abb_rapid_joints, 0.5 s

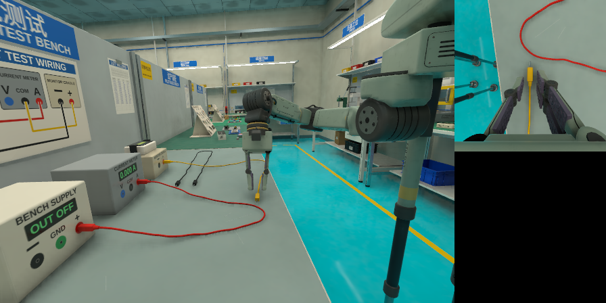R joints 70 85 -77 136 -73 86 -31, 545 63 39, -5 35 -94, 99 13 0, 24. Torso joints 591. Base. Camera 441 621 265, 32 -92 -22, -95 -31 -5
MoveAbsJ [70.2,84.6,-76.7,135.7,-73.4,85.6,-31.2], vmax, fine, tool0;
g_MoveTo 24.1;
Set_torso [591.3];
Set_base [0.0,0.0,0.0];

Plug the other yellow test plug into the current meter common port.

MoveAbsJ [69.9,83.6,-79.2,136.5,-76.1,84.3,-30.7], vmax, fine, tool0;
Set_base [0.2,0.0,0.0];
